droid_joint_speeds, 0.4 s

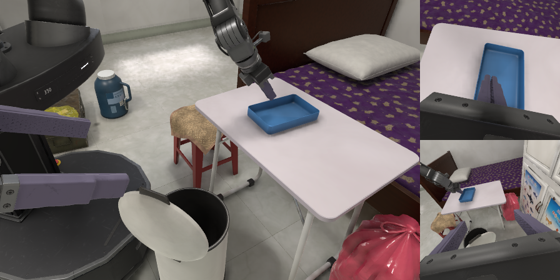R joints 37 11 -11 116 56 64 44, 470 -328 866, 56 67 -50, 77 -64 0, 110. L joints 14 56 10 95 72 -42 118, 651 296 630, 46 37 -81, 62 -78 0, 3. Torso joints 431. Camera 656 -536 1082, -18 76 -62, 97 24 1

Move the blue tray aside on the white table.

[0.00, 0.00, 0.00, 0.00, 0.00, 0.00, 0.00, 0.00, 0.08, 0.09, -0.07, 0.02, -0.19, 0.01, 0.25, 0.64, 0.000]
